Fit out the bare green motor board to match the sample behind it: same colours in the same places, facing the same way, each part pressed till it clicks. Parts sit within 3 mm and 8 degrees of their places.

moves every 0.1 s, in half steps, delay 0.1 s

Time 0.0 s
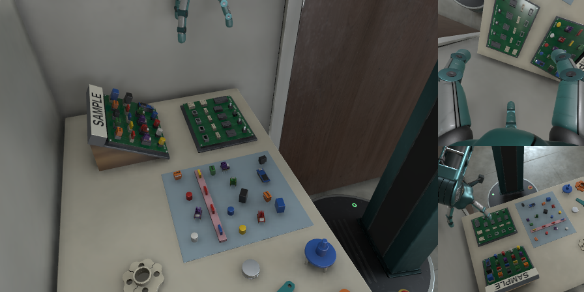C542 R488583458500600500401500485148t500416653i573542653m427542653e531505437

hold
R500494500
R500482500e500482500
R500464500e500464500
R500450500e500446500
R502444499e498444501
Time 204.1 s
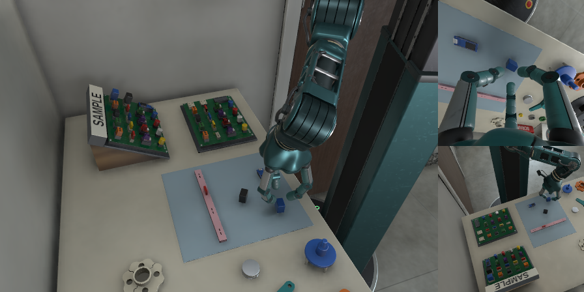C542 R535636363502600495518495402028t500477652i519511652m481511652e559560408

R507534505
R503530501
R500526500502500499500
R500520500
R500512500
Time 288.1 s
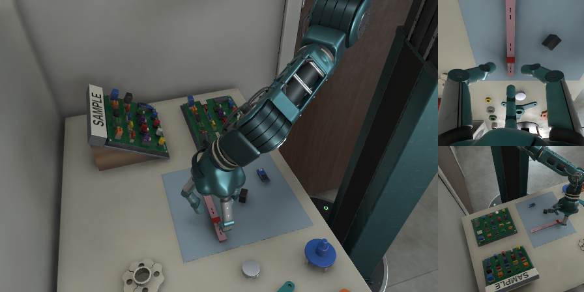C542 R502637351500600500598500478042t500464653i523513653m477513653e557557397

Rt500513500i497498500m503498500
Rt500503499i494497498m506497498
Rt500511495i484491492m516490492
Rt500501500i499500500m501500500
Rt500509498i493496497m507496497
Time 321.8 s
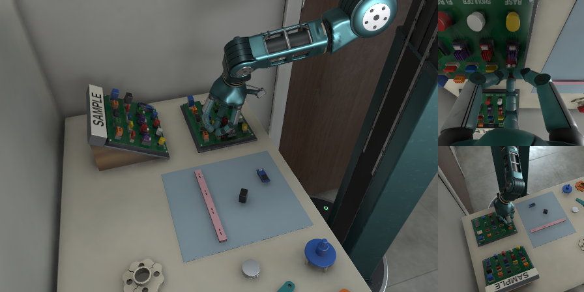C542 R501638423470595491481485403011t500486653i512507653m489507653e577560417

R504472502505500485500t500494500i506503500m494504500
R508478502508500474500t500491500i508505500m492505500
R505488501506500478500
hold
hold
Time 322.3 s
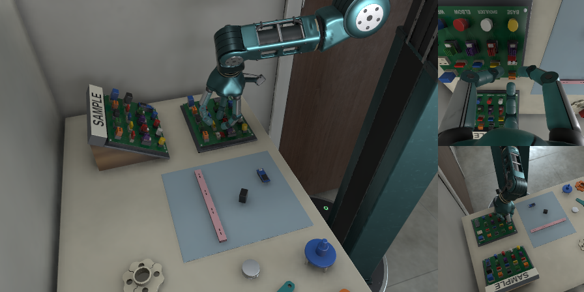C542 R502634424483598495479491403032t500475653i521512653m479512653e573560417

hold
hold
hold
hold
R500514500497494511500t500502499i498499499m502499499
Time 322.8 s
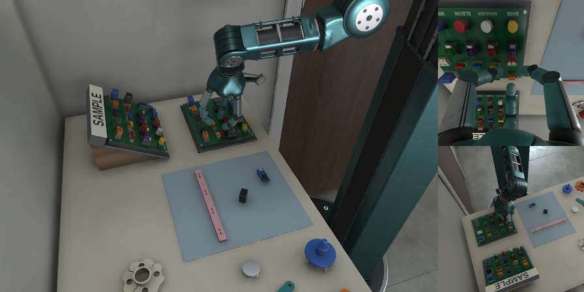C542 R502634424482598495479491403033t500475653i522513653m479512653e573560417

R503526498496490521500t500505498i493496497m507496497
R508532498495490524500t500501500i499499500m501499500
R505528497496490521500t500502500i496498499m503498499
R502522499498494513500t500505498i494496497m506496497
R500514500t500499500i500500501m500500501
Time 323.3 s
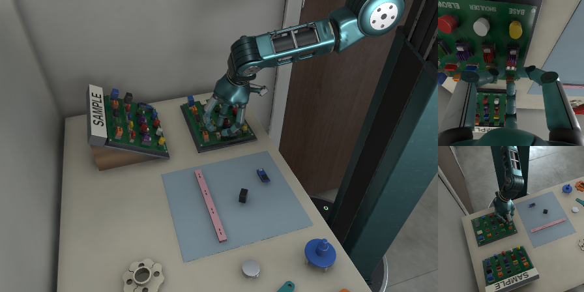C542 R503641423468594490489485402022t500479651i516509651m484509651e580560418

R497506499t500502500i498499500m502499500
Rt500498502i504502503m496502503
Ri503502501m497502501
hold
hold
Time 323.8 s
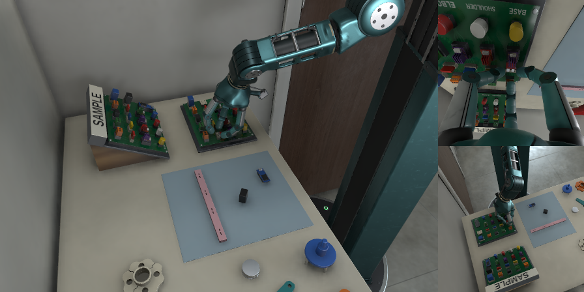C542 R503641423467594490489485402026t500479653i518511652m482510652e580560418

hold
hold
R501508502
R501512502
R501514502
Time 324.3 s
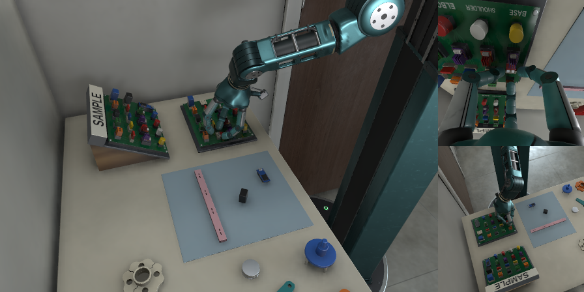C542 R503643423468594490489485402027t500478653i519511652m481511652e580560417

R500510500
R500508500
R500508500
hold
hold
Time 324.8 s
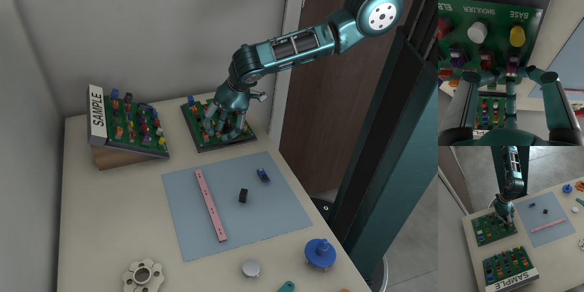C542 R502644423467594490489486402025t500480652i519511652m482510652e579560417

R502508499t500503500i497498500m503498500
Rt500503499i497498499m503498499
Rt500506498i493496497m507496497
Rt500506497i492495496m508496496
Rt500506498
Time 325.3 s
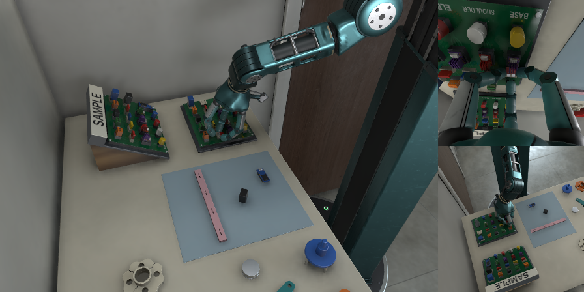C542 R502644423467594490489486402017t500482651i516509651m488507650e579560417

R502504499
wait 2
R502502499
R502500499
R502498499
R502496499t500505498i494497498m499501501
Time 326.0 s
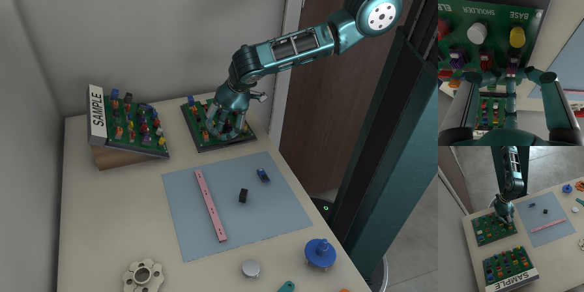C542 R503644423468594490489486402014t500482652i516509651m491505648e579560417

R500496500t500502499i497498499m496502502
Ri498499500m495503503
hold
Rt500502499m498501501
Ri496498498
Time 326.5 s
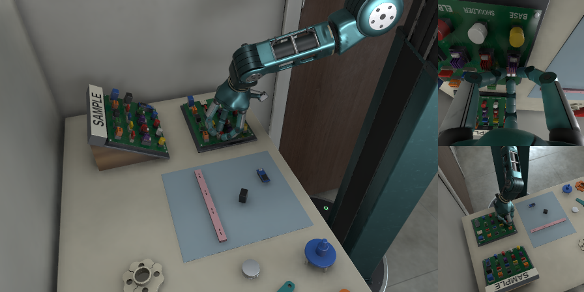C542 R503644423468594490489485402019t500482652i517510652m487508651e579560417

hold
hold
R500496500
R500494500
R502490499
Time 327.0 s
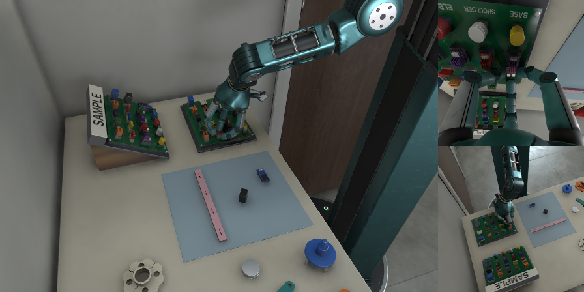C542 R503643423467594490489485402018t500482652i516510652m486508651e580560417

R502488499
R500484500
R500482500
R500482500
R500482500
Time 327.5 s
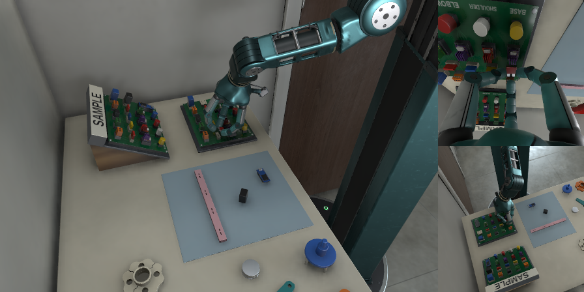C542 R503639423467594490489485402018t500482652i516510652m486508651e581560418

R500486500
R501490502
R500494500
hold
hold
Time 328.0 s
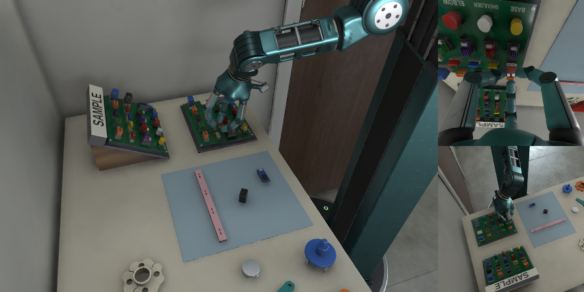C542 R503637423468594490489485402018t500482652i516510652m486508651e582559418

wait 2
R499500482502488499500
R498500464505474497500
R498500453509468495500
R498500453510468497500
R498500453507468496500
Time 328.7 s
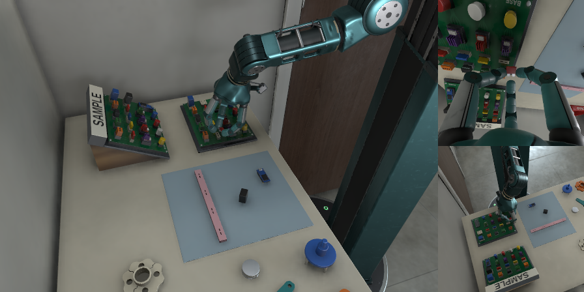C542 R503636416471595489505490401018t500482652i516510652m486508651e581560419

R498500453505468497500
R498498453505468497500
R498500453505466497500
R498500453504466495500
R497500451504468495500
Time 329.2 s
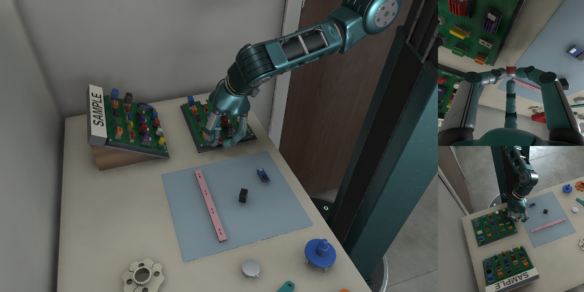C542 R502637404478597487534495406018t500482652i516510652m486508651e578560420

R499500450504468495500
R499500450503468498500
R497498451502466496500
R497498451502466496500
R499500450502468496500
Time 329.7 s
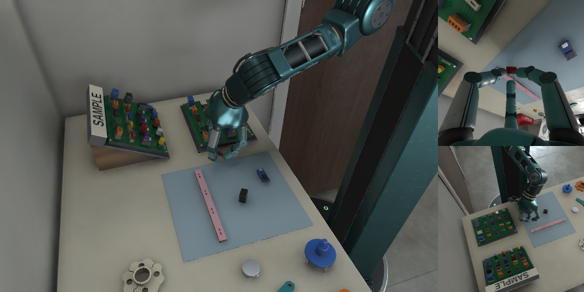C542 R502636391485598485559497419018t500482652i516510652m486508651e574560419

R500500447501468497500
R498500444500466496500
R499500445500466496500
R496500445501466497500
R499500445498468497500
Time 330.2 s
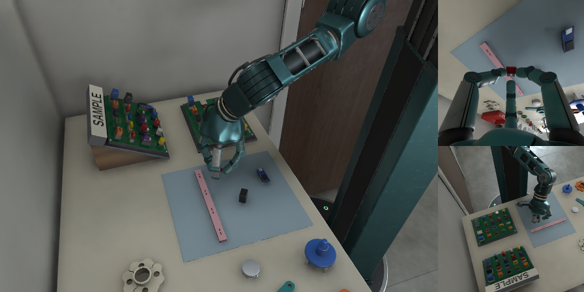C542 R502636377493598484580496440018t500482652i516510652m486508651e569560415

R498498444498468497500
R498498444498468497500
R498500439498466497500
R498504439497468495500
R498508439495468496500
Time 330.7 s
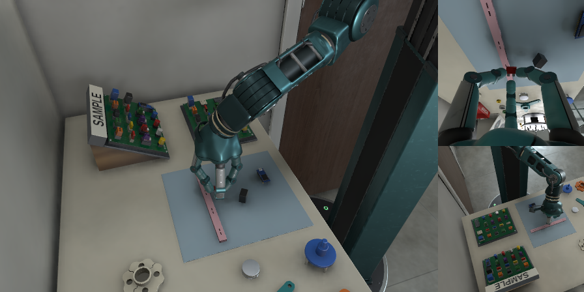C542 R502637362501598482594493466018t500482652i516510652m486508651e563559409

R498516444495470496500
R499530462496480498500t500503499i495497498m502499499
R500540479497490499500t500504499i494497498m503498499
R503530494t500505499i493496497
Rt500506498i492496496m503498498
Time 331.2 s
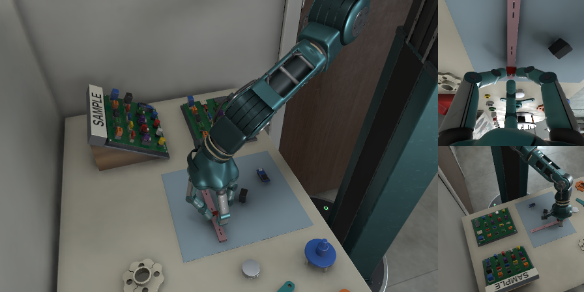C542 R502643352507598480598489484017t500482652i516509652m488507650e558558403

R501500502500500500500t500505498i493496497m501499499
Rt500502499i496498498m498501501
Rm497502502
hold
hold
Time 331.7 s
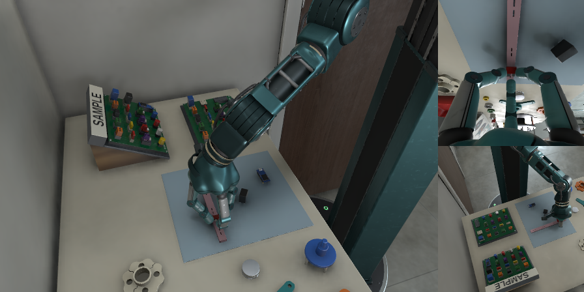C542 R502644352507598480598489484017t500482652i516509652m488507650e558558403

R497506499
R497510499
R499512498
R500510500
R500508500
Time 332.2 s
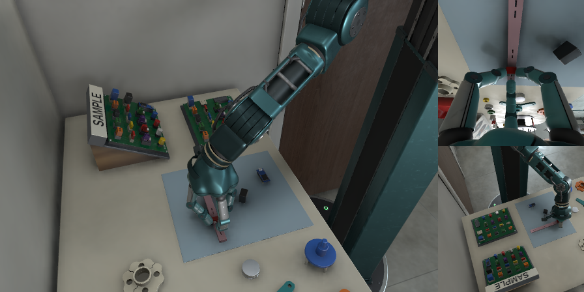C542 R502646352507598480598489484018t500482652i516509652m487507651e556558402

R500506500
hold
hold
R498502501
Ri497498499
